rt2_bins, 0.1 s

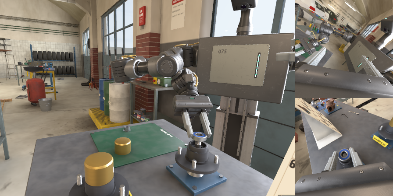R 526 -7 126, 63 53 -57, 65 -76 0, 39. L 350 160 357, -29 -95 -7, -89 24 38, 110. Base. Camera 963 131 314, -79 -57 -21, -59 81 3

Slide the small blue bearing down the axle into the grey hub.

0 128 128 127 128 128 130 140 128 128 128 128 128 128 0 128 128 128
